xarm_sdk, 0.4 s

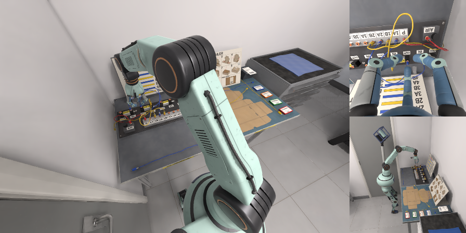R 560 222 209, 4 5 -100, 56 83 6, 27, tips 0 -21 147, 19 11 147, -19 11 147. Base. Head -20 53. Camera 38 185 709, 56 -21 -80, -34 -94 0
arm.set_servo_cartesian([560.2, 221.9, 208.8, 176.5, 0.2, 145.8])
arm.set_gripper_position(163)
arm.move_thumb(0.0, -21.4, 146.8)
arm.move_index(18.7, 11.1, 146.6)
arm.move_middle(-18.9, 10.7, 147.0)
base.move(0.0, 0.0, 0.0)
head.move(-20.1, 53.1)

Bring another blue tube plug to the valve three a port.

arm.set_servo_cartesian([487.0, 125.9, 202.0, 191.1, -0.1, 154.2])
arm.move_thumb(0.0, -22.1, 146.7)
arm.move_index(18.4, 11.0, 146.5)
arm.move_middle(-18.7, 10.5, 147.0)
